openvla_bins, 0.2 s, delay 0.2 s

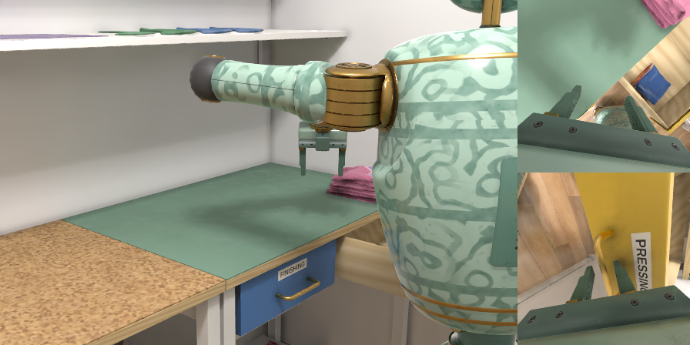R 612 261 1515, -55 56 62, -52 -81 26, 36. L 152 -6 1504, 4 85 52, 100 2 -10, 78. Base. Camera 1312, 0 -97 -24

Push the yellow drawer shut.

127 128 129 128 128 128 0 128 128 128 128 128 128 181 128 128 128
